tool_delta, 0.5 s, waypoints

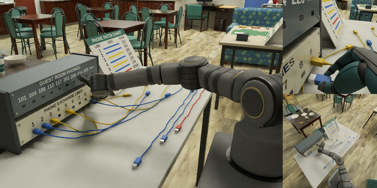R -197 435 957, -56 75 36, 53 0 85, 5, tips 12 27 104, 13 50 105, 6 38 53. Base. Camera 1312, 0 39 92, 100 0 0

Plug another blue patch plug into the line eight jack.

R507501504500499500495t501510497i502491497m500500500 B500500500
